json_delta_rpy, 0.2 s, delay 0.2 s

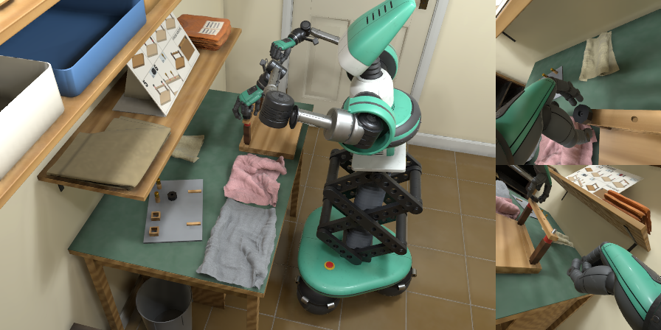R 477 -418 163, 31 41 -86, 53 68 51, 0, tips 35 65 102, 20 42 64, 5 40 64, -10 38 59, -22 37 55. L 503 4 179, 1 0 -100, -86 -50 -1, 51, tips 15 -14 124, 24 -79 126, 7 -80 126, -10 -40 66, -21 -39 59. Base. Camera 133 1469 1286, 18 -72 -67, -97 -25 0

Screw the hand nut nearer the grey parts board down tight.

{"left": {"grip": 0.46, "thumb": {"thumb_x": -0.1, "thumb_y": -4.4, "thumb_z": 0.0}, "index": {"index_x": 0.0, "index_y": 4.5, "index_z": 0.0}, "middle": {"middle_x": 0.0, "middle_y": 4.7, "middle_z": 0.0}}}
